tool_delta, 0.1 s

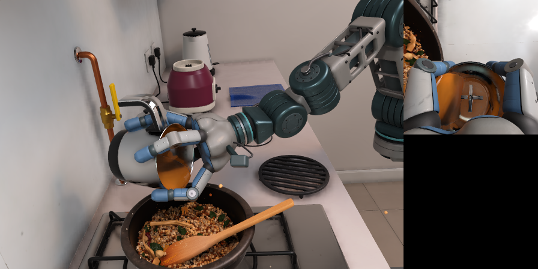R -119 303 497, -94 16 -29, -32 -67 67, 116, tips 0 -55 155, 55 0 156, 0 80 158, -81 0 158. Camera 520, -4 45 89, 100 8 0

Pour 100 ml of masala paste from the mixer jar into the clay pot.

R501501499500500499485t500534491i450500482m500438491r562500493
